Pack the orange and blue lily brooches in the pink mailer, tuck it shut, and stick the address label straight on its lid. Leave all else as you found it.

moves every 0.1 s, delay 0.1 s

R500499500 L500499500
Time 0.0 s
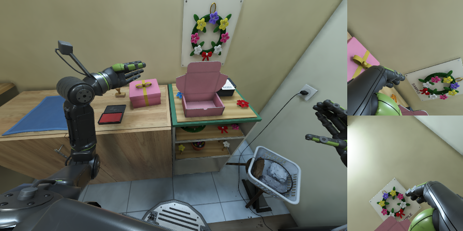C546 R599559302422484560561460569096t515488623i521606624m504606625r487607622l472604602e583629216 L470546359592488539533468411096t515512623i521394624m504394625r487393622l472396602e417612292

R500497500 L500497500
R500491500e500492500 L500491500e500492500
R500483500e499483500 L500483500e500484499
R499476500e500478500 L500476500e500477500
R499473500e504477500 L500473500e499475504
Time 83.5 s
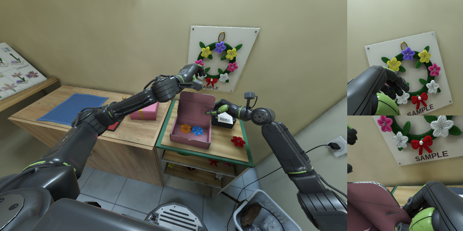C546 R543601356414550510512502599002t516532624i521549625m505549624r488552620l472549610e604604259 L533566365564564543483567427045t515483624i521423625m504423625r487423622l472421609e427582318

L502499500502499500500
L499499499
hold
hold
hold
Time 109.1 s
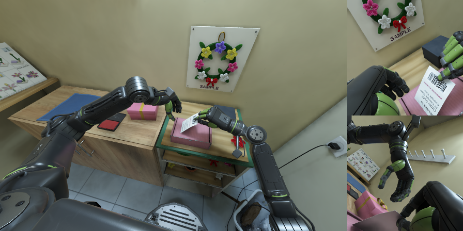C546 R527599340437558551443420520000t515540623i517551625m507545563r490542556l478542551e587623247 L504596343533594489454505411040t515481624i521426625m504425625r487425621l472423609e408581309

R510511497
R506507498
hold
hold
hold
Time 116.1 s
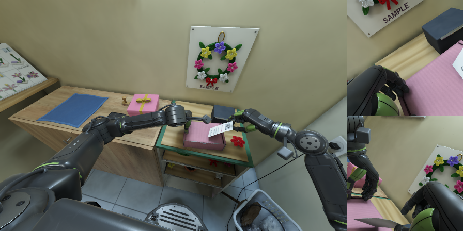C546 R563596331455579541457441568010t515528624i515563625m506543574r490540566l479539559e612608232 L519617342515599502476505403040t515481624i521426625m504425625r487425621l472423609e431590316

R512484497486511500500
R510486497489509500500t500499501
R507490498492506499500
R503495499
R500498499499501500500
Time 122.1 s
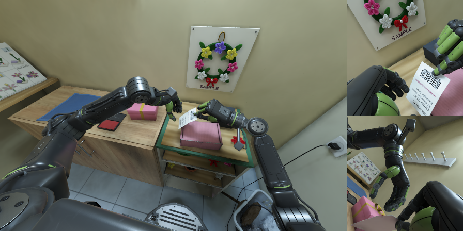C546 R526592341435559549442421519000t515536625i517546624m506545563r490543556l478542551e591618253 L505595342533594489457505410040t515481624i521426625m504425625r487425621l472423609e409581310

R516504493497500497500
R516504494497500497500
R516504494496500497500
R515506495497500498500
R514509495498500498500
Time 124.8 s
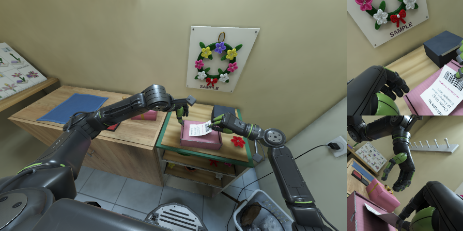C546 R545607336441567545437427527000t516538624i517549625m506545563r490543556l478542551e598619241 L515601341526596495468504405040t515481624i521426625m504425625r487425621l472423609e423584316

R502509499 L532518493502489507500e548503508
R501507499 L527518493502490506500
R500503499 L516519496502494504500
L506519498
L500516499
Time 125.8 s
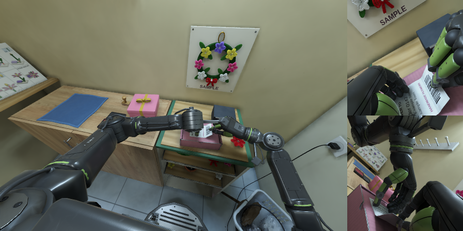C546 R546612336441567546437427527000t516538624i517549625m506545563r490543556l478542551e597620239 L531617338515599503486505401040t515481624i521426625m504426625r487425621l472423609e445590318

hold
hold
hold
hold
R499499501 Lm501500501
hold
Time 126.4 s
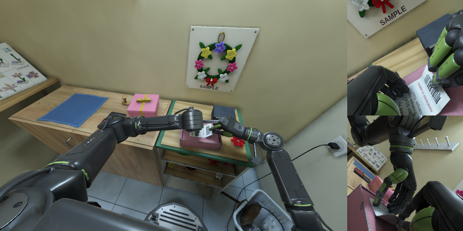C546 R546612336441567546437427527000t516538624i517549625m506545563r490543556l478542551e597620240 L531617338515599503486505401040t515481624i521426625m504426625r487425621l472423609e445590318

hold
Lt500499500
hold
Rt501504499i501497499 Lm500500501
Rt501500500i500499500
Rt500498500i500502500
Rt500495500i499504500
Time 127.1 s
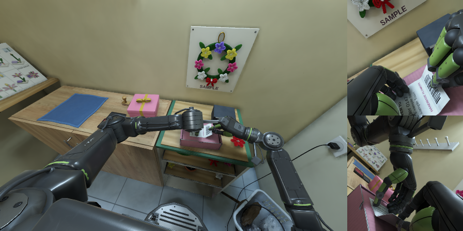C546 R546612336441567546437427527000t516537624i517549625m506545563r490543556l478542551e597620240 L531617338515599504486506401040t515481624i521426625m504426625r487425621l472423609e445590318

Rt499492500i498515501m500499503r500499502l500499501
Rt498491500i497520501m500500506r501496503l500500503
Rt498492500i498512500m500500506r500499505l500499504 Lm500499501
Ri500503499m500500504r500499504l501497504 Lt499498500
Rm500500502r500502505l501498505
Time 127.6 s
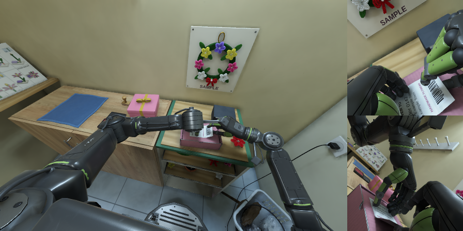C546 R546612336441567546437427527013t515526625i515565626m506544569r490541560l478541554e597620240 L531617338515599504486506401040t515481624i521426625m504426625r487425621l472423609e445590318

Rm500500502r500499505
Rt499500499m500500502r500499504
Rt499501499m500500502r500499503l500500502
Rt499502499m500500502 Lm499499501
Rt499502500m500500502
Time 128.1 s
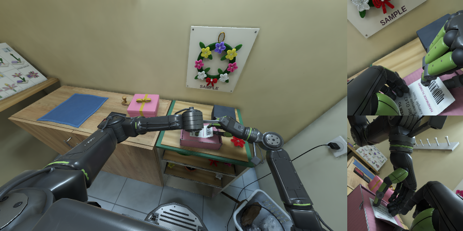C546 R546612336441567546437427527013t515525624i516563625m506544571r490540565l478539559e597620240 L531617338515599504486506401040t515481624i521426625m504426625r487425621l472423609e445590318

Rt499502500m500500502
Rt499502500 Lm500499501
Rt499502500m500500501
R501499499
R502499499
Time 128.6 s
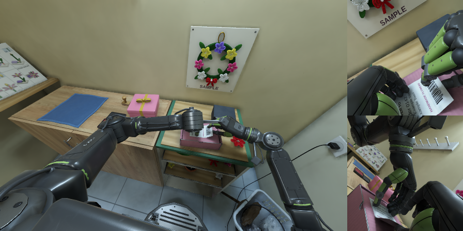C546 R546612336441567546437427527010t515528624i516563625m507544574r490540566l478539560e597620240 L531617338515599504486506401040t515481624i521426625m504426625r487425621l472423609e445590318

R504499499t500502500 Lt500498500
R506499499
R508499498
R507499498t500502500 Lm501499501
R506499499
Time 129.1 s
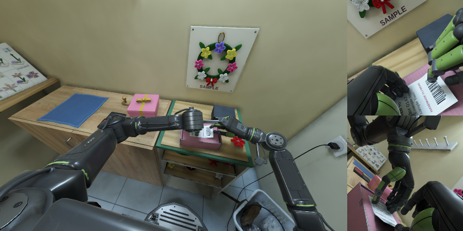C546 R549612336441567546437427527008t515530624i516563625m507544574r490540566l478539560e597619239 L531617338515599504486506401040t515481624i521426625m504426625r487425621l472423609e445590318

R506499499t500501500
R504499499
hold
hold
R506496499t500494500i499506500
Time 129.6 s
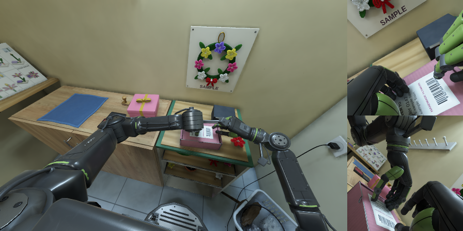C546 R551612335441567546437427527007t515531624i516563625m507544574r490540566l478539560e598619239 L530617338515599504486506401040t515481624i521426625m504426625r487425621l472423609e445590318

R512492498t500483500i499517500 L499503499
R516488498 L500497499
R519486497i500511500 L503491499
R524481496497503500500 L513489498500500500500t500501500m499500501
R526478495493506500500 L522493496m499501500e524493503
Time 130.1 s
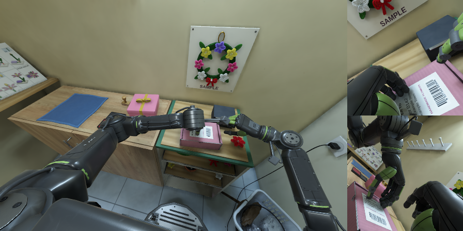C546 R558608334441567546437427527031t515515624i515579625m507544574r490540566l478539560e602616238 L531616338514599503486505401039t515479624i521426625m505425626r487425621l472423609e446589318

R527477495488510499500 L521501496m500501499
R525478495484514499500 L513506497
R522478496481516499500 L505508499m500500499
R520478497481516499500 L500507499
R519479497481516499500 L496505500
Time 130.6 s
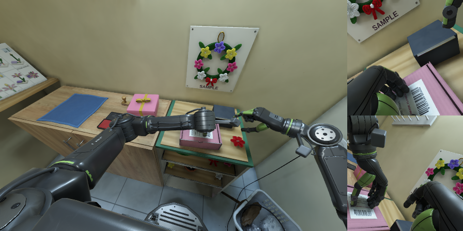C546 R574596332452580537447440560033t515514624i515579625m507544574r490540566l478539560e614605234 L539617337514599503486505401040t515480624i521426625m504426625r487425621l472423609e454588318

R518482497483515500500 L494503500
R514486497486512500500 L496497500
R509489498490509500500 L500490499
R504493499494505500500 L512489498m500500501
L521494496
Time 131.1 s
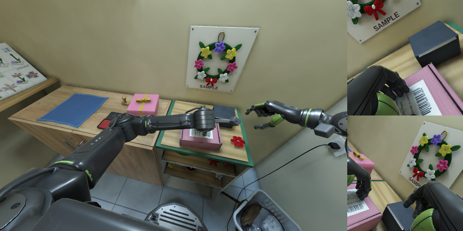C546 R582589330460588526463459583033t515514624i515579625m507544574r490540566l478539560e623592233 L540615337514599503486505401040t515480624i521426625m504426625r487425621l472423609e453588318

L520501496
L513505497
L505508499
L500508499
L496505500
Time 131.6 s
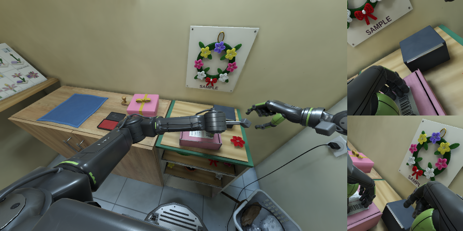C546 R582589330460588525463460584033t515514624i515579625m507544574r490540566l478539560e623591234 L547617336514599503486505401039t515480624i521426625m504426625r487425621l472423609e461588317

L494503499m500499500
L494495500e497495503
L495486500e500491504
L495475500501502499500e497488506
L490470498502505497500
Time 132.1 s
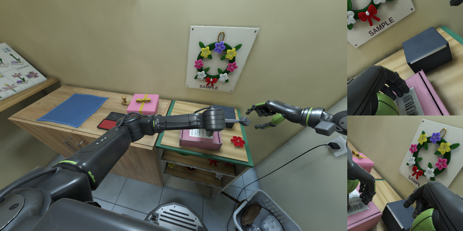C546 R582589330460588525463460584033t515514624i515579625m507544574r490540566l478539560e623591234 L546614336514599503486505401040t515480624i521426625m504426625r487425621l472423609e460587318

L476468500505509496500
L462471501506512494500
L451476502507514494500
L447481503507514494500e428496493
L447484503506514494500e425494485
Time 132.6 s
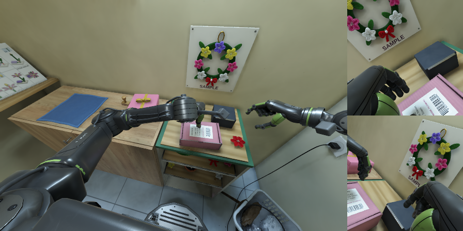C546 R582589330460588525463459584033t515514624i515579625m507544574r490540566l478539560e624591234 L529599337525596510468518407040t515480624i521426625m504425625r487425621l472423609e440583320

L446485503506513494500e424494475
L446486502506513494500e424491466
L446486503506513494500e426483459
L447487503506513494500
L450488503506512494500
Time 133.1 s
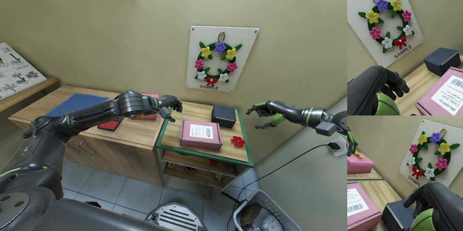C546 R583589330460588525463459584033t515514624i515579625m507544574r490540566l478539560e624591233 L501592339538592513449532421040t515480624i521426625m504425625r487425621l472423609e400578306

L460489502505509495500
L472491502504506497500
L486495502
L495498501500501499500
hold
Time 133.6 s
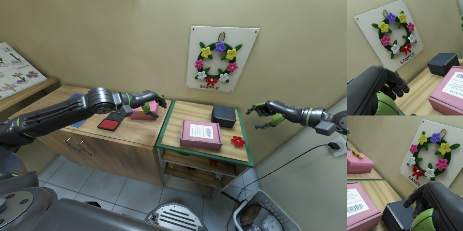C546 R583589331460588525463460584033t515514624i515579625m507544574r490540566l478539560e624591234 L486588341545588514441541430040t515480624i521426625m504425625r487425621l472423609e381568287

hold
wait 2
R499499498
L499499499
R500499498
hold
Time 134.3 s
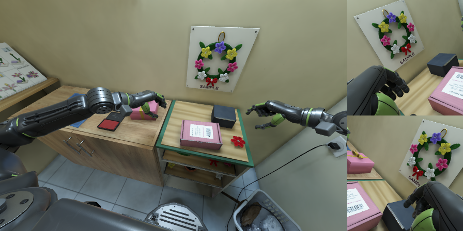C546 R582589330460588525463460584033t515514624i515579625m507544574r490540566l478539560e624591234 L486588341545588513441541430040t515480624i521426625m504425625r487425621l472423609e381567287

hold
hold
hold
hold
hold
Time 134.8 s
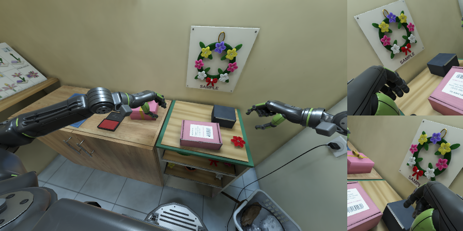C546 R583589330460588525463460584033t515514624i515579625m507544574r490540566l478539560e624591233 L486588341545588513441541430040t515480624i521426625m504425625r487425621l472423609e381567287

done
